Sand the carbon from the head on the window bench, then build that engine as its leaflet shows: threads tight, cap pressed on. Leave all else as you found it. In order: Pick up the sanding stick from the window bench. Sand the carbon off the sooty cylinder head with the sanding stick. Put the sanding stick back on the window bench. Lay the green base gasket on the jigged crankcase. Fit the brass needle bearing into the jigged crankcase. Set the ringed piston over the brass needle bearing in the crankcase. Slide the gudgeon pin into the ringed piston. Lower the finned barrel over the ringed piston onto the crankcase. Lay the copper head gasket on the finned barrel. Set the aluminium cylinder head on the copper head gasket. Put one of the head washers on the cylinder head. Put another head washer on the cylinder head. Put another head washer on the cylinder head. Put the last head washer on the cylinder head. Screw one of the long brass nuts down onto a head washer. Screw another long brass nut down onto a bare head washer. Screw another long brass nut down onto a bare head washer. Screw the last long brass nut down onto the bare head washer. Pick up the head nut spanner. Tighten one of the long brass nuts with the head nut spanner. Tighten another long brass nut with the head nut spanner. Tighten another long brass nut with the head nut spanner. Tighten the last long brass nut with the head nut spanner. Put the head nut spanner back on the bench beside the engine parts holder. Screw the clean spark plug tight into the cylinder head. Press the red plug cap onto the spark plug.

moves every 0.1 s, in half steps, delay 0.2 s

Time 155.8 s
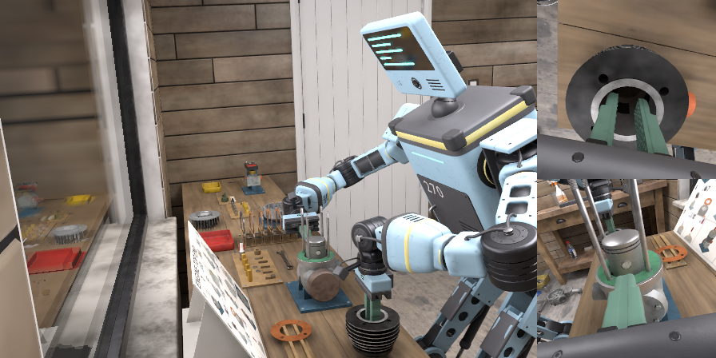C513 R524626603517517403402500482000e571601707 L554648512500600500484500599021e603585454

R565494539
R563492537
R551494531
R538496524
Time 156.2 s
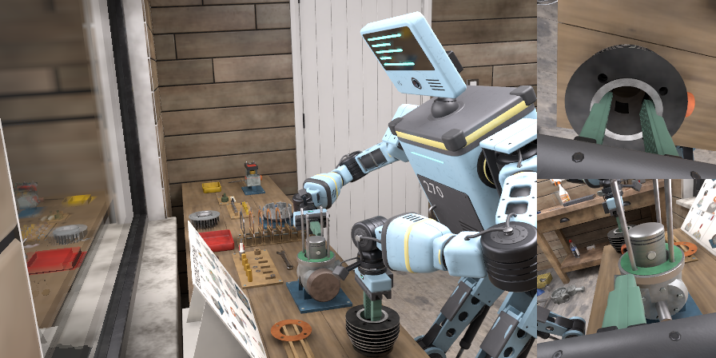C513 R534625610517518403401500483000e578597714 L554648512500600500483500599034e603585454

R521498511 L500496500
L500488500
R500500500 L500468500
L498446501
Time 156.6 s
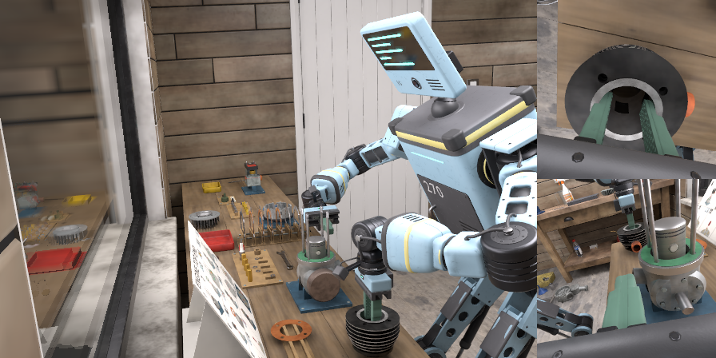C513 R541625614517517403402500483000e584591719 L554648512501600500483500599034e603585454

L493430510
L490426520
L483418538
L476408551e447462526
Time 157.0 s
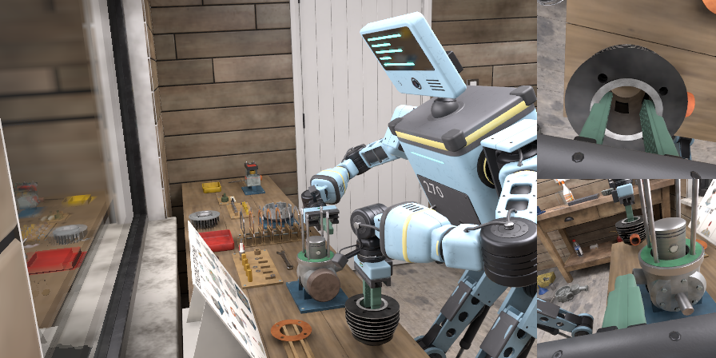C513 R541625614517517403402500482000e584591719 L554639513501600500483500598034e602582454

L472402559
L472400559
L473400561
L474402558e445448547
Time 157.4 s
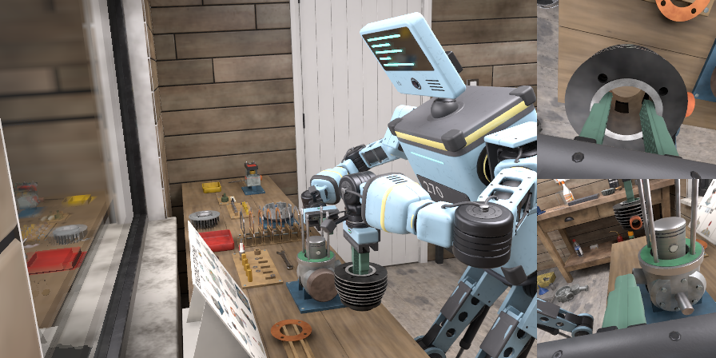C513 R541625614517517403402500482000e584592719 L548621524501600500483501598034e592576459

L474404558502500503500e452428546
L474404558e460422546
L475402559501498502500e466414548
L474402558e470412556
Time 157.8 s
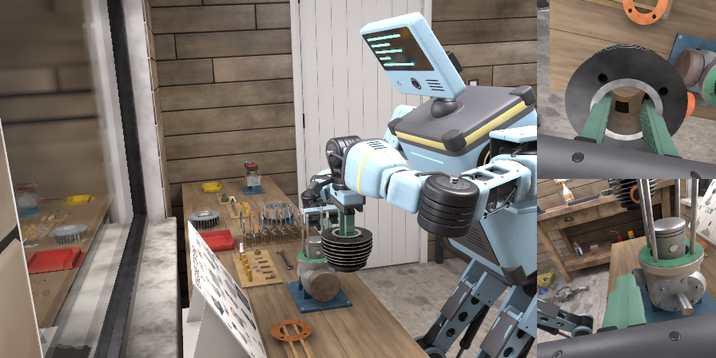C513 R541625614517517403402500482000e584591719 L542602536500600500483500598034e579565469

L476406554e478414554
L478412550e484426555
L482426542502500503500e490448543
L487444530e495458534
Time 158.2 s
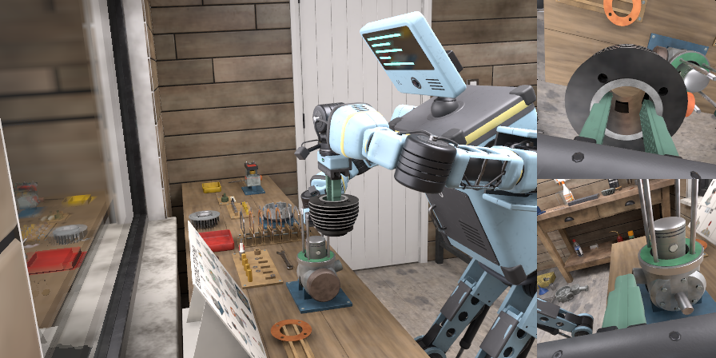C513 R541625614517517403402500482000e584591719 L536584549501600500482500598034e573547481

L495464514e501472517
Le502484506
hold
hold
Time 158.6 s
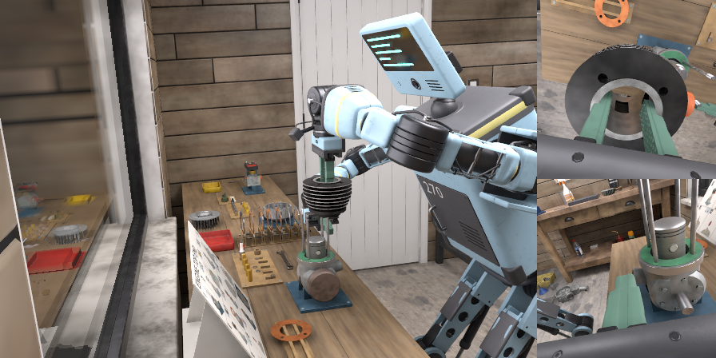C513 R541625614517517403402500482000e584592719 L534576554500600501482499598034e571538489

hold
L501488502
R503500500
R504500502
hold
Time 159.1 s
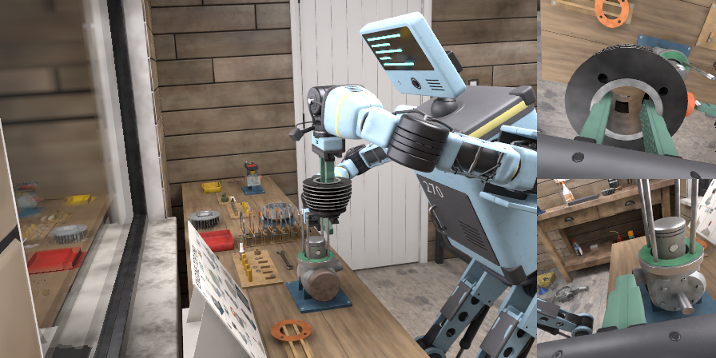C513 R541625614517517403402500482000e584591719 L534576554500600501482499598034e571538489

R503498500
hold
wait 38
L497488525
L493490550
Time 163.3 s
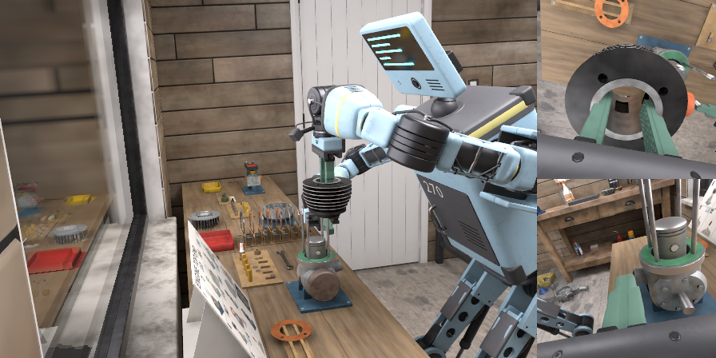C513 R541625614517517403402500482000e584591719 L534576554500600501482499598034e571538489

L491490564502500499500
L490490566
L490492563
L492492562e488490557
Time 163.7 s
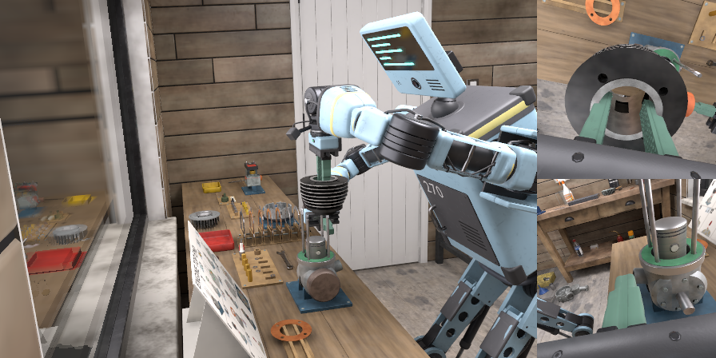C513 R541625614517517403402500482000e584591719 L532576563500600501482499598034e568538496

L492492562e492486556
L492490562502498499500
L494494555
L496500544
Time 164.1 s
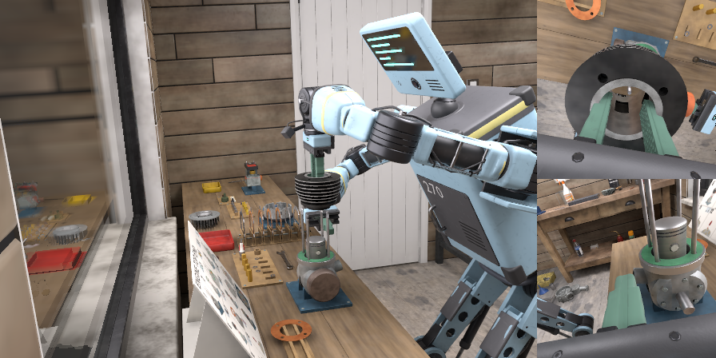C513 R541625614517517403402500482000e584591719 L529577576501600501482499598034e564537509

L498510524
L499516508
L500508500
hold
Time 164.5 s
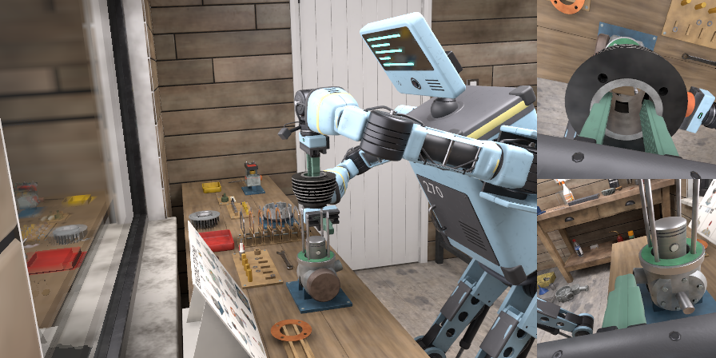C513 R541625614517517403402500482000e584591719 L528580586501600501481499598034e563538519

hold
hold
hold
hold
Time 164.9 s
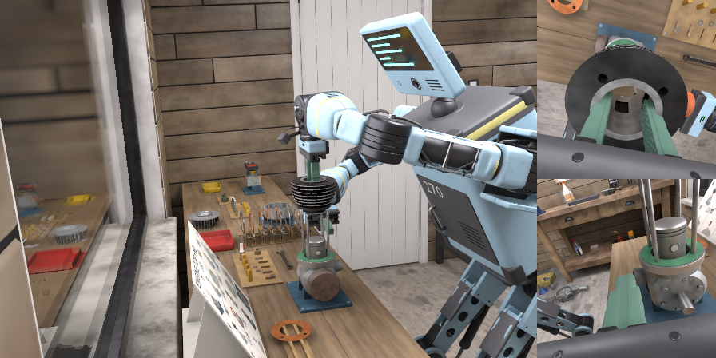C513 R541625614517517403402500482000e584591719 L528582586501600501481499598034e562540518

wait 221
L500494497
L501502494
L501502494
L502498499
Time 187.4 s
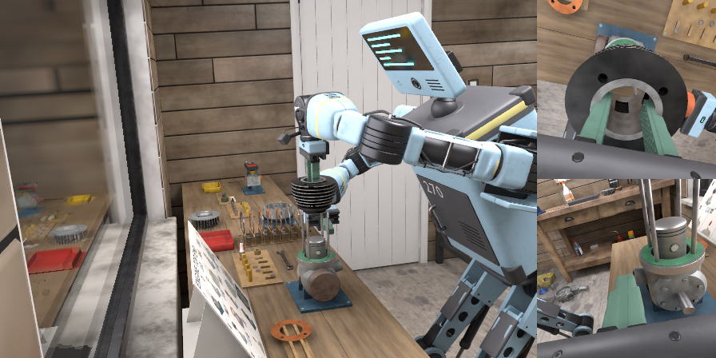C513 R541625614517517403402500482000e584591719 L528583586501600501481499598034e562540518

L501496502
L501496502
hold
hold
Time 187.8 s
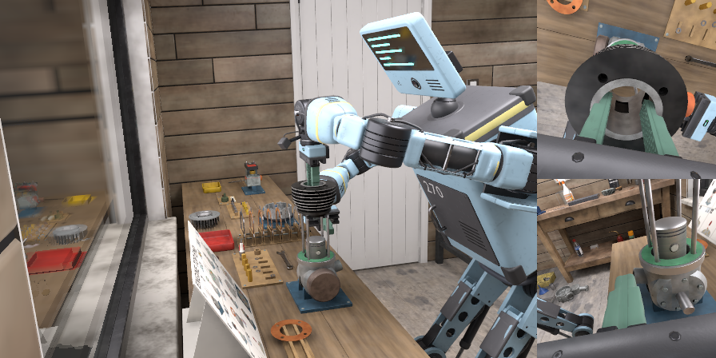C513 R541625614517517403402500482000e584591719 L528585585501600501481499598034e562542517

hold
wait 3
L502504499
L502522499e500508490
L500532500503500500500e499512488
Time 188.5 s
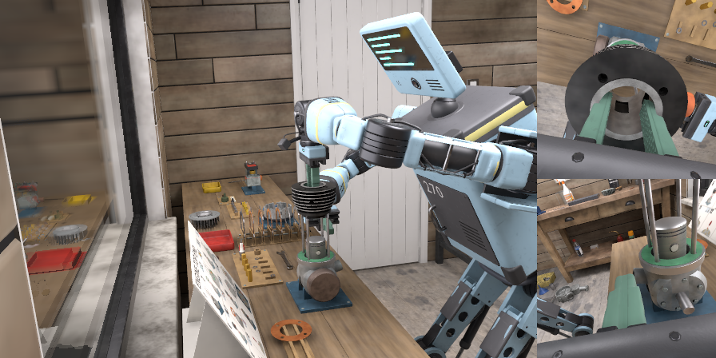C513 R541625614517517403402500482000e584591719 L528586585501600501481499598034e562542517

L500528500
L500528500501500502500
L501530502
L501524502
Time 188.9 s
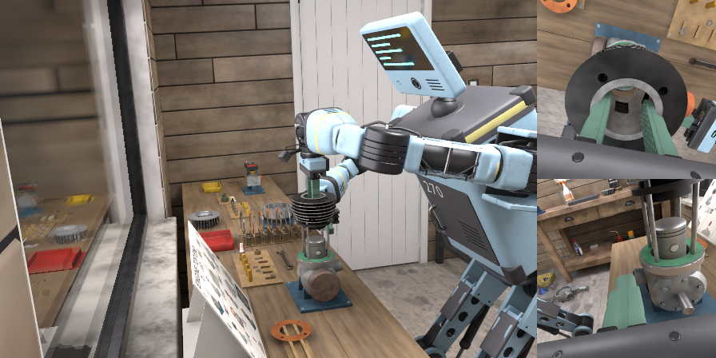C513 R541625614517517403402500483000e584591719 L527595585501600502481498598034e561546516

L500518500
L501506502
L501494502
hold
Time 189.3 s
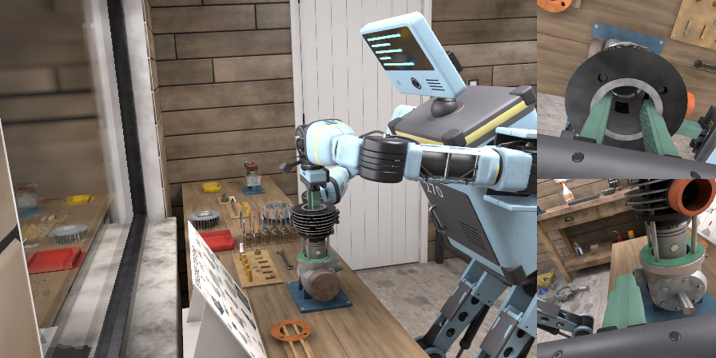C513 R541625614517517403402500482000e584591719 L527603585501600502481498598034e560550515

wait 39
L503492500501498502500
L504498502
L503500500501498502500
L501498502
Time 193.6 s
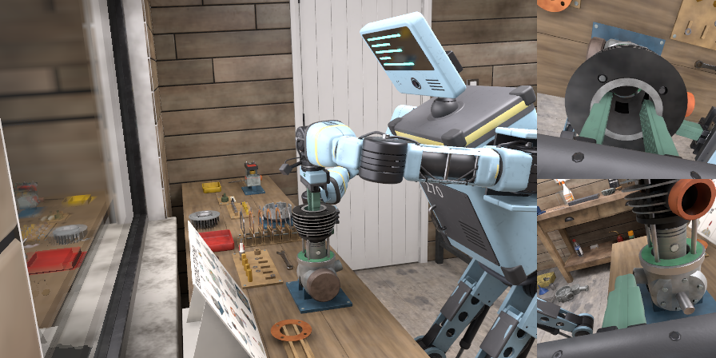C513 R541625614517517403402500482000e584591719 L528603585501600502480499598034e560551515

L501494502
hold
hold
hold
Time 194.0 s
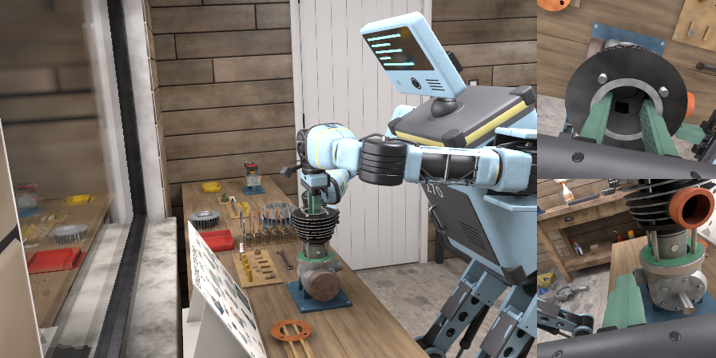C513 R541625614517517403402500482000e584591719 L528605585500600501480499598034e560552515

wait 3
L501502502
L501514502
L501520502e499506498
L501518502e501504494
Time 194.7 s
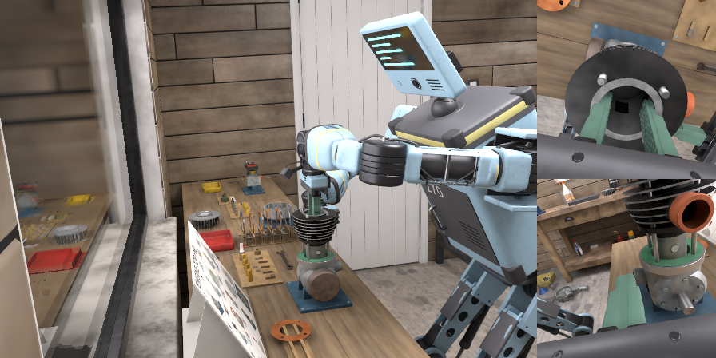C513 R541625614517517403402500482000e584591719 L528607585500600501480499598034e560552515

L501516502
L501514502
L501504502
L501492502
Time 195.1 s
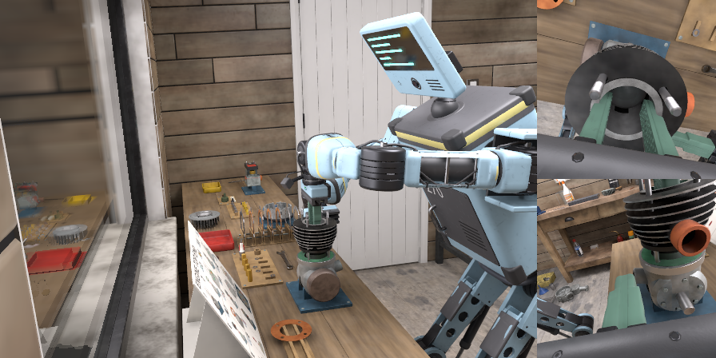C513 R541625614517517403402500482000e584591719 L528614586500600501480499598034e560555515

hold
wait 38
L500492500
L500494500
L500496500
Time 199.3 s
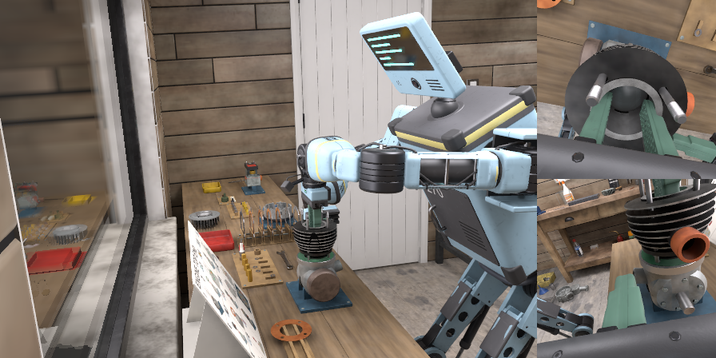C513 R541625614517517403402500482000e584591719 L528615586500600501480499598034e559556515

L500496500
hold
hold
hold
hold
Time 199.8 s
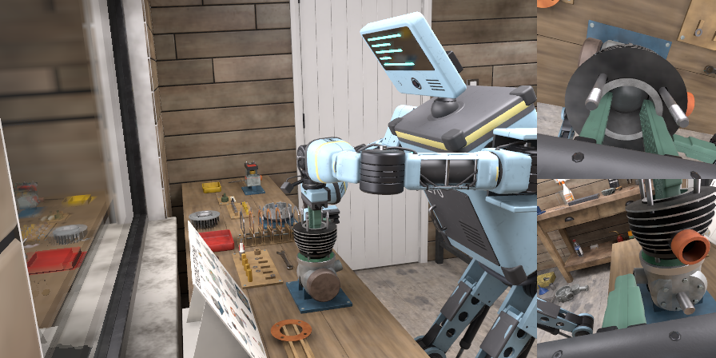C513 R541625614517517403402500482000e584591719 L528616586501600502480498598034e559557515

hold
L500490500
L498488501
L497490500
L497494500
hold
L498496501
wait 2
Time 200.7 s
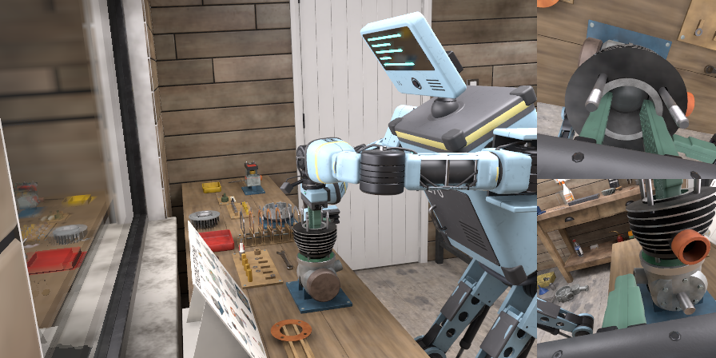C513 R542625614517517403402500482000e584591719 L528616585501600502480498598034e559557515

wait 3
L497490500
L497488500
L496490498
L497494500
L497496500
hold
L497496500501498502500
hold
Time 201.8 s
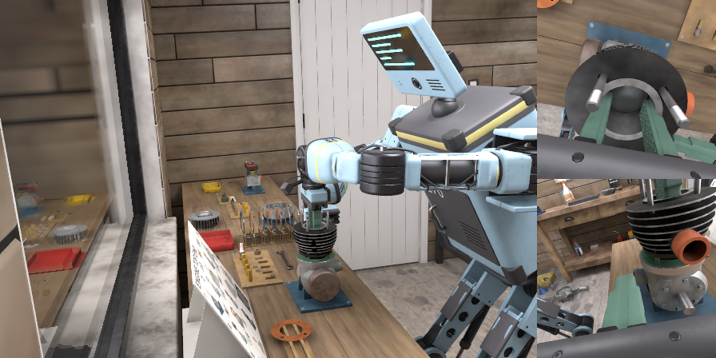C513 R542625614517517403402500482000e584591719 L528616585501600502480498598034e559558515

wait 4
L497490500
L499488498
L499490498
L499494498
hold
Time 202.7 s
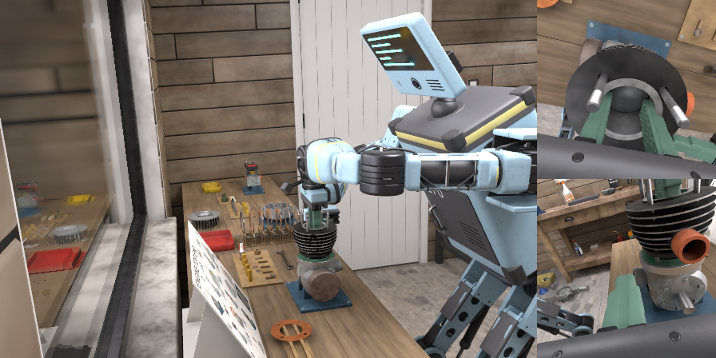C513 R541625614517517403402500482000e584591719 L528616585501600503480498598034e559558514

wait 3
R500500500
hold
hold
L500492500
L500488500
L500490500
L500494500
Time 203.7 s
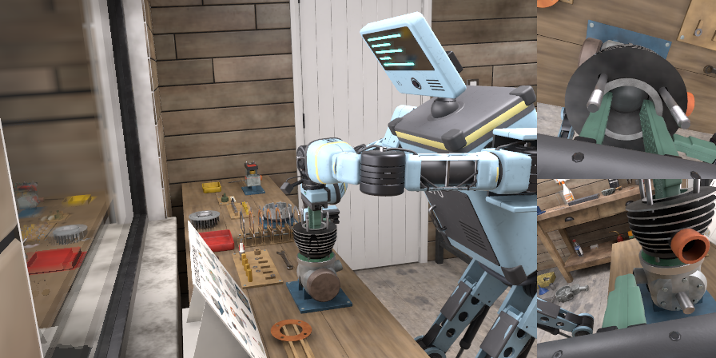C513 R541625614517517403402500482000e584591719 L528616585501600502480498598034e559558514

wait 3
L500496500
hold
hold
L500490500
L500488500
L498490501
L498494501
hold
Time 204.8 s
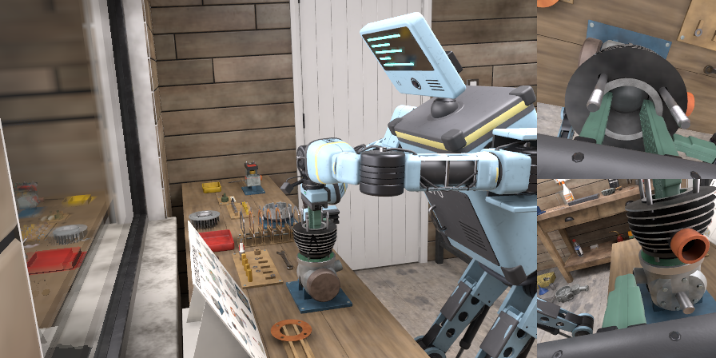C513 R541625614517517403402500482000e584591719 L528616585501600502480498598034e559558514

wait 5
L500490500
L500488500
L500490500
L500494500
hold
